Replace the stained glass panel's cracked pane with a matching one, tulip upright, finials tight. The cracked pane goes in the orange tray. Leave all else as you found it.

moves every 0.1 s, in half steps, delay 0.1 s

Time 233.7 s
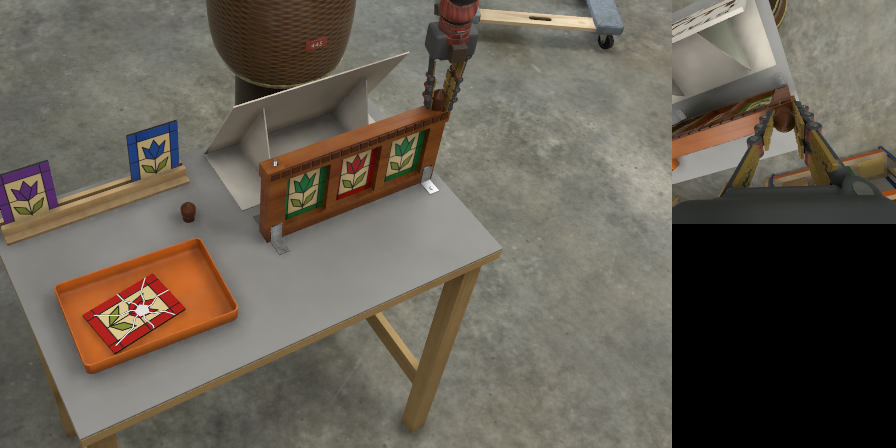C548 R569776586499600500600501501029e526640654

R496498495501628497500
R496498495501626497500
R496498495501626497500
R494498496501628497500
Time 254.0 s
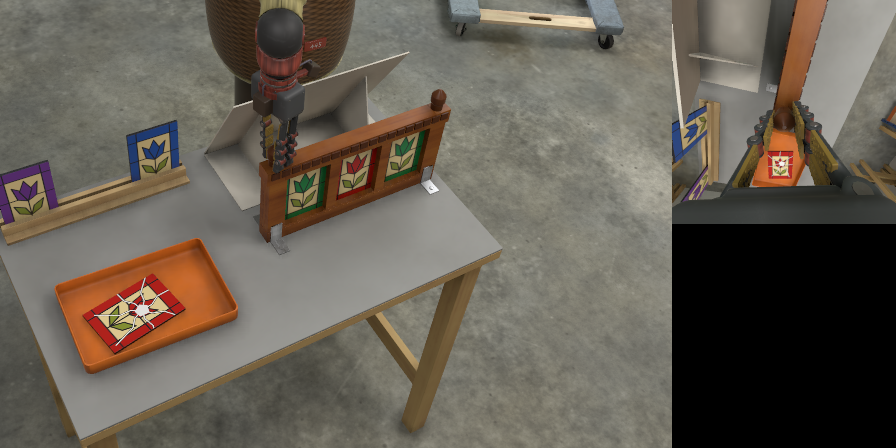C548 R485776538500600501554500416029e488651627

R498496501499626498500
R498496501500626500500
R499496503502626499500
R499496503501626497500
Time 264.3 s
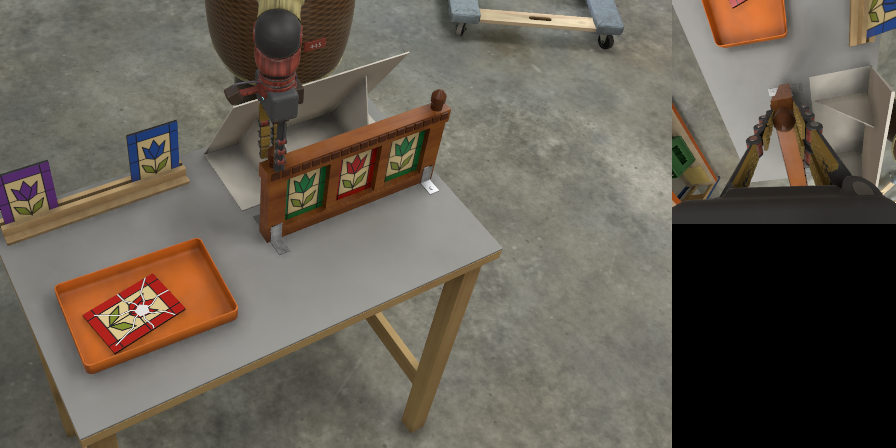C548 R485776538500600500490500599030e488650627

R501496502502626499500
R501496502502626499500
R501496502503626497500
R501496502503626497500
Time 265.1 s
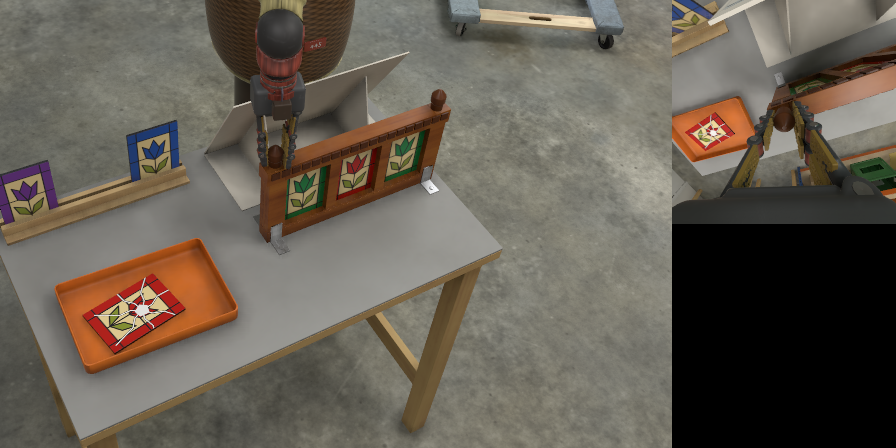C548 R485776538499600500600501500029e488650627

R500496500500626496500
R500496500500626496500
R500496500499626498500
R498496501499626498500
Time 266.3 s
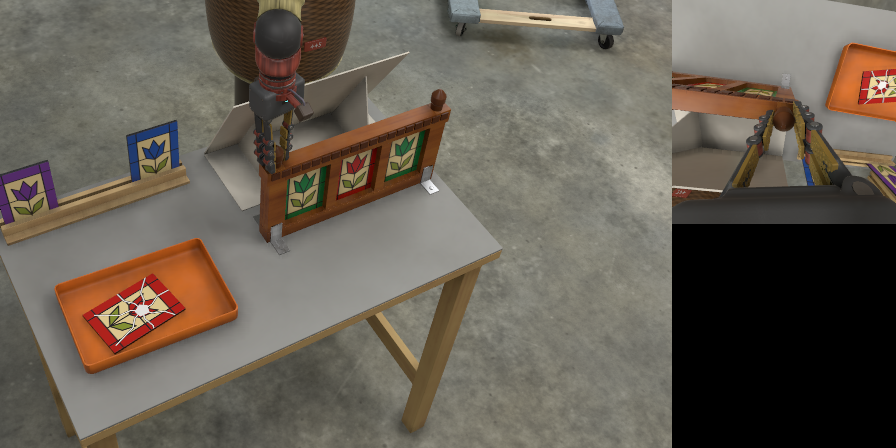C548 R485776538501600500411501454030e488650627

R499498503500534500500
hold
Re501528506
hold
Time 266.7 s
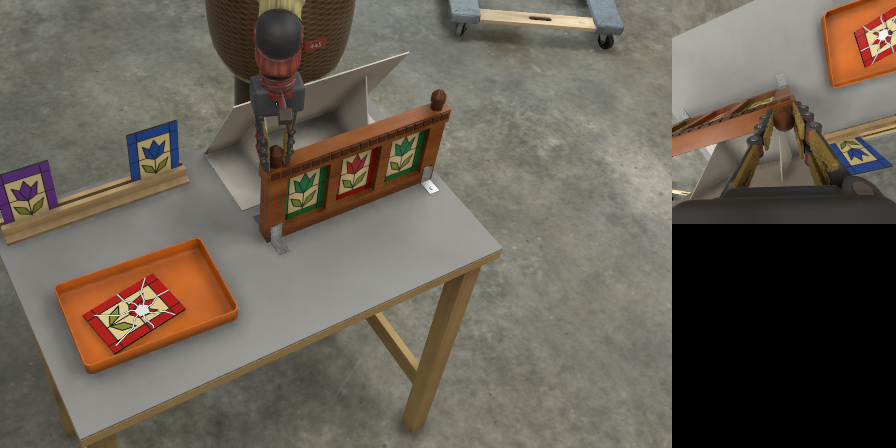C548 R485776538501600500403501476029e488650627

Re502524505
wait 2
R499498503500502500523
Re502522504
hold
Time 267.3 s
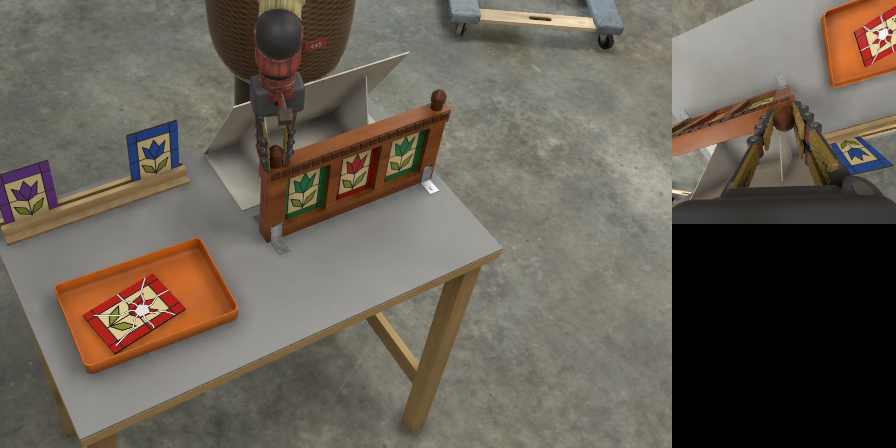C548 R485776538501600500403501477029e488651627

Re501518502
hold
hold
R502494505
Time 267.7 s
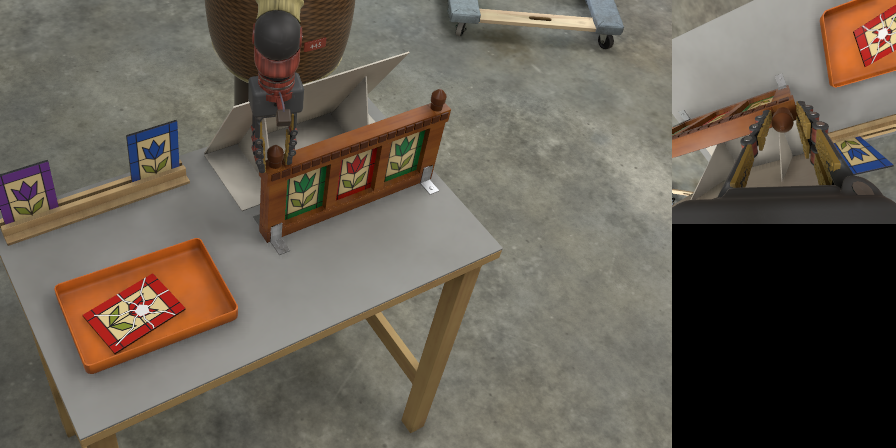C548 R484777537501600500403501477049e488652628

hold
hold
hold
hold
R501482502
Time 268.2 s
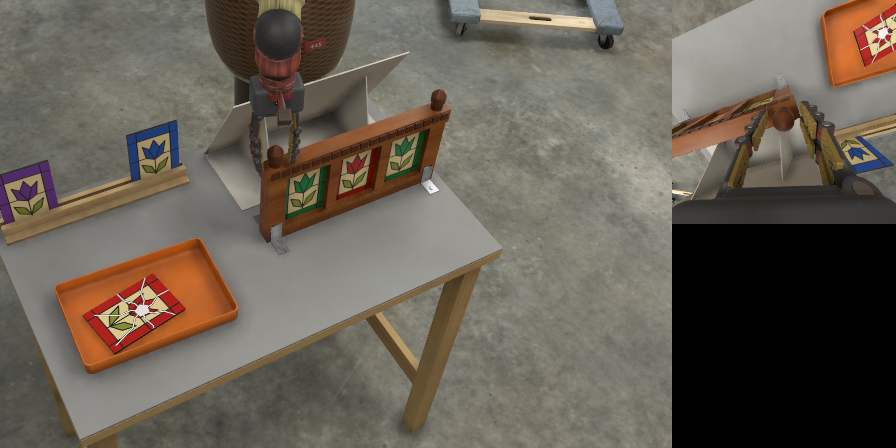C548 R485776538501600500403501477052e488652628

R502464504
R502442504
R501430506498500501540
R499406513489500500540
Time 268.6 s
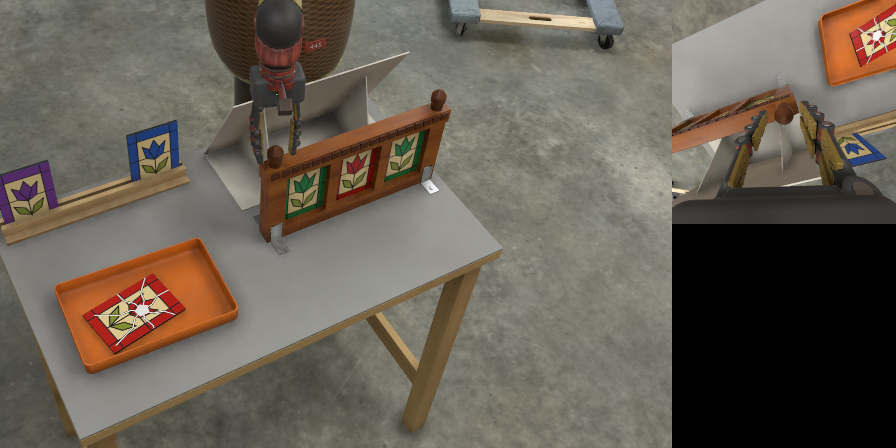C548 R485767538500600500403500477052e488647631

R501392526480500500540
R501394546467500499540
R499410562454500501540
R500424568452500502540
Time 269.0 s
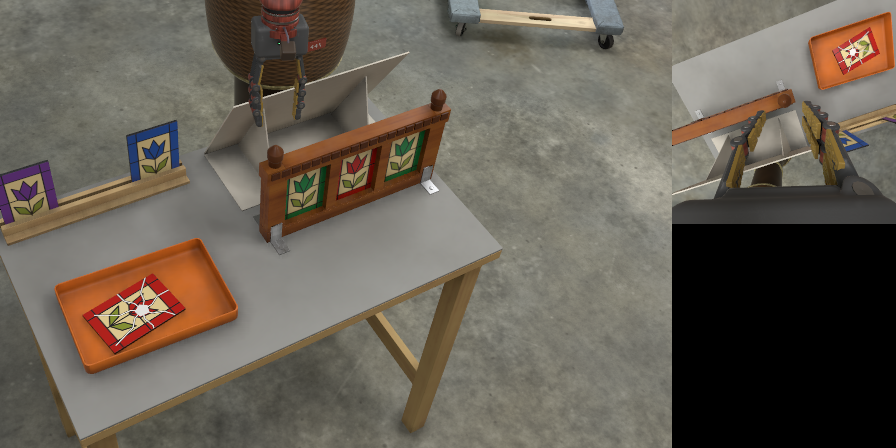C548 R485747545500597477403495478068e488630655

R499436562457502502500
R501458541472502501500
R502482519487500501500
hold
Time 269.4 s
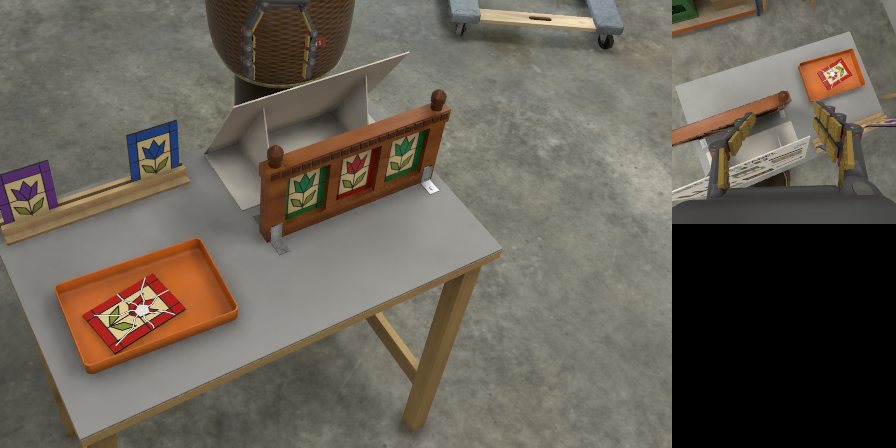C548 R485738555499590456403489480100e488622674

hold
hold
hold
hold
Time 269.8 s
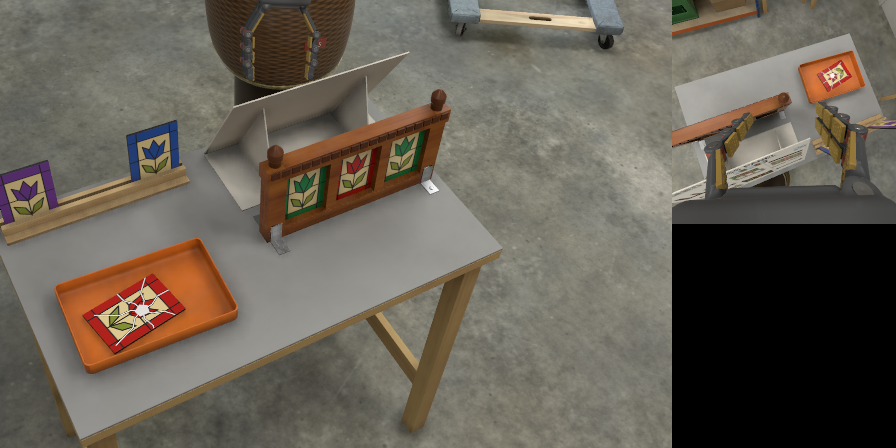C548 R485739554499590457403489480100e488622675

R497494508
R498496505e498472481
R500496504
hold
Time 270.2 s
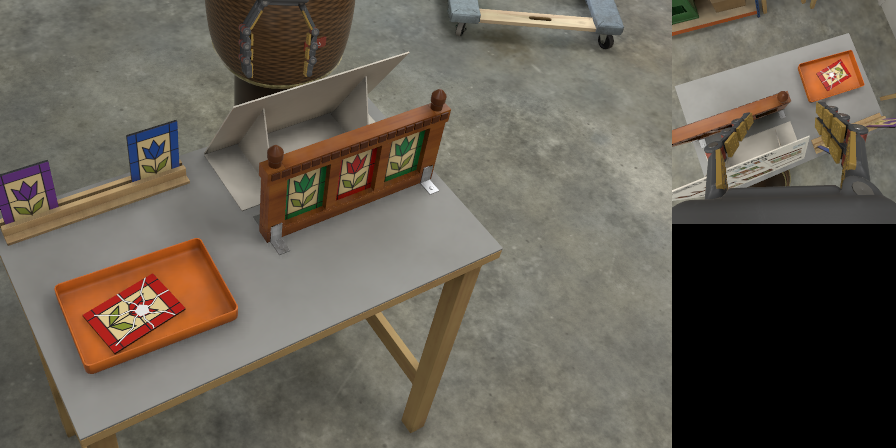C548 R485738555499590457403489480100e488622675

R500496504
hold
hold
hold
hold
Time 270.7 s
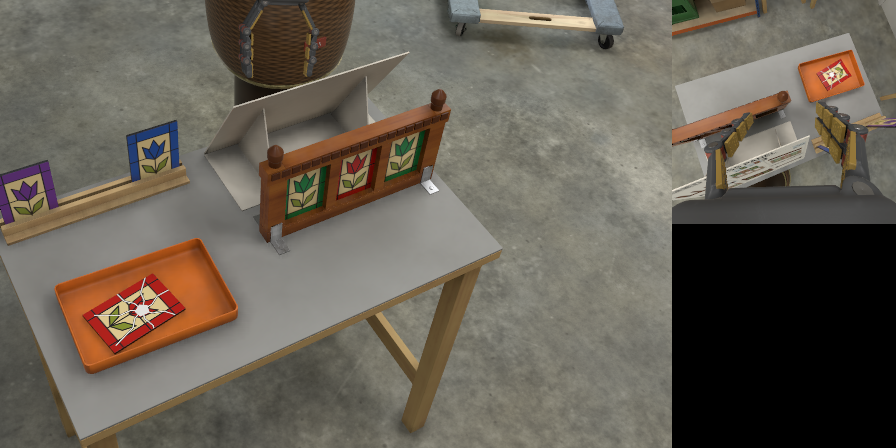C548 R485738555499590457403489480100e488622675

hold
hold
hold
hold
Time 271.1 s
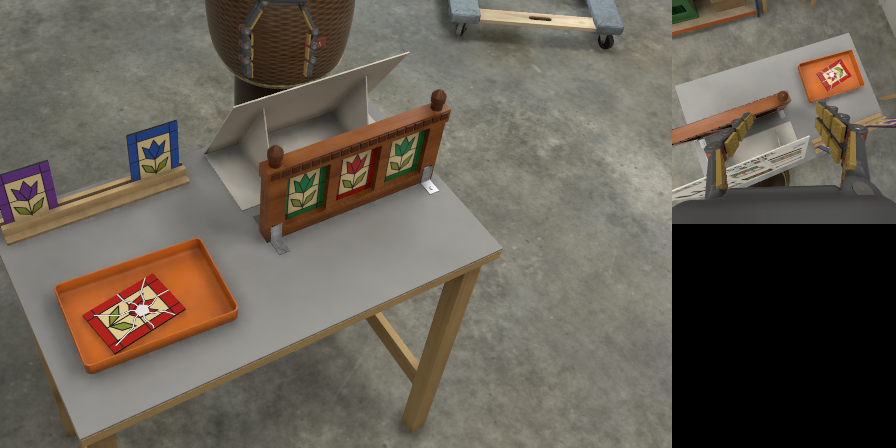C548 R485738555499590457403489480100e488622675

hold
hold
hold
hold
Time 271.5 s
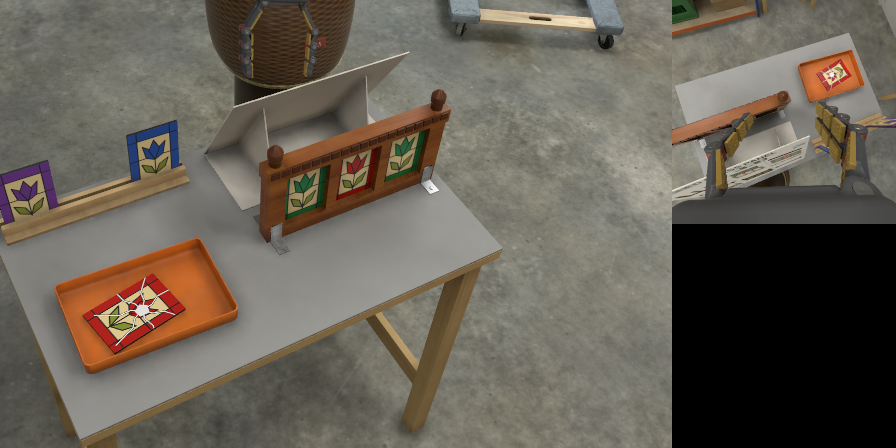C548 R485738555499590457403489480100e488622675

done
